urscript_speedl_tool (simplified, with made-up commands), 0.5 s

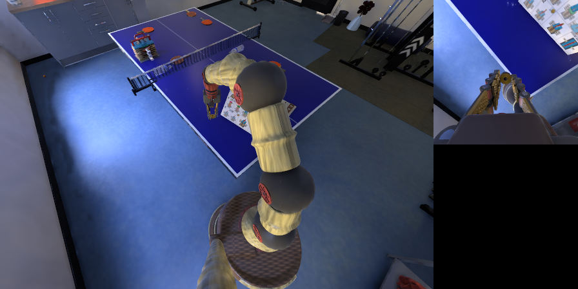R -23 698 608, 0 100 0, 100 0 5, 25. Base. Head -3 60. Camera 1037, 0 87 49, 100 0 0

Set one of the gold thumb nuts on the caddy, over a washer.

speedl(in_tool([-0.001, 0.001, 0.000, 0.00, 0.00, 0.00]), a=5)
rq_move(254)
set_base([-0.012, 0.148, -0.250])
set_head([0.00, 0.00])
